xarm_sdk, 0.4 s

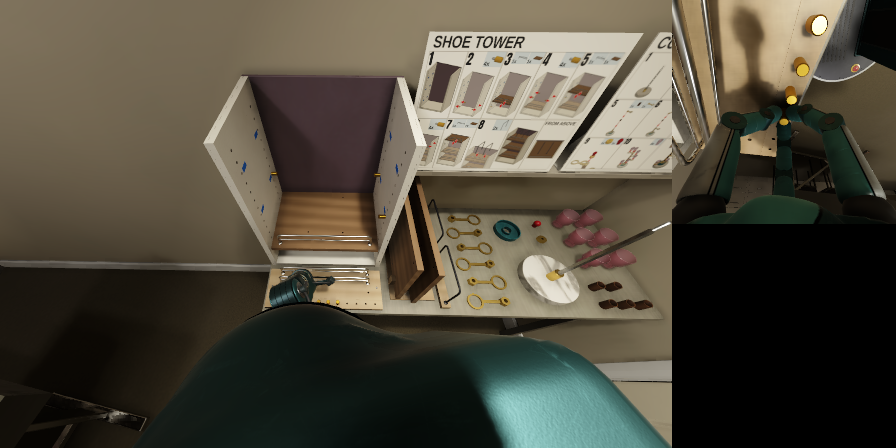R 326 2 27, -2 14 -99, -78 62 10, 7, tips 0 -12 152, 10 6 153, -10 6 152. Base. Head -23 56. Camera 96 -28 771, 52 -22 -83, -39 -92 0
arm.set_servo_cartesian([326.1, 2.3, 26.9, 174.3, 5.6, -129.3])
arm.set_gripper_position(38)
arm.move_thumb(0.0, -11.9, 152.2)
arm.move_index(10.0, 5.8, 152.6)
arm.move_middle(-9.8, 5.7, 151.8)
base.move(0.0, 0.0, 0.0)
head.move(-23.0, 55.9)

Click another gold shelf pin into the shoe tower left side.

arm.set_servo_cartesian([328.6, 2.0, 62.6, 174.1, 6.4, -129.8])
arm.set_gripper_position(0)
arm.move_thumb(0.0, 0.7, 145.7)
arm.move_index(-6.9, -3.6, 142.3)
arm.move_middle(4.2, -1.7, 143.1)
